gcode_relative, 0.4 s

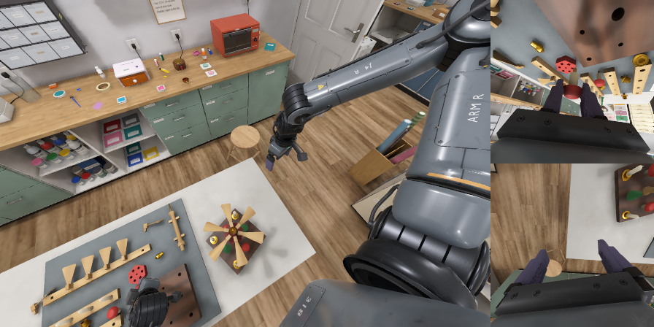R 370 -385 298, 0 0 -100, 0 100 0, 94. L 401 280 140, 50 36 -79, -57 82 1, 34. Base. Camera 209 -47 860, 37 -35 -86, -69 -72 0

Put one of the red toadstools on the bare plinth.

T2 G91 G1 X-29.3 Y-17.7 Z-32.1 A-0.1 B0.1 C-5.0 S0.0
